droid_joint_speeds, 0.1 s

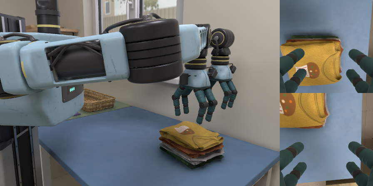R joints 98 18 -87 88 -83 95 -56, 469 -16 198, 1 1 -100, 59 -80 0, 67, tips 18 -42 131, 19 41 131, -19 41 131, -19 -41 131. L joints 101 22 -95 62 -81 94 -14, 585 138 198, 0 0 -100, 59 -80 0, 67, tips 18 42 131, 19 -41 131, -19 -41 132, -19 41 131. Torso joints 639. Base. Camera 333 -651 392, -3 98 -21, 100 3 1

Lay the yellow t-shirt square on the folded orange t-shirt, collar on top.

[0.05, 0.14, 0.05, 0.22, 0.07, 0.06, 0.09, 0.32, 0.000, -0.012, 0.000, 0.000, 0.016, 0.000, 0.000, 0.013, 0.000, 0.000, -0.017, 0.000, 0.08, 0.33, 0.03, 0.41, 0.02, 0.06, 0.09, 0.32, 0.000, 0.013, 0.000, 0.000, -0.012, 0.000, 0.000, -0.012, 0.000, 0.000, 0.016, 0.000, 0.000, 0.000, 0.000, 0.00]
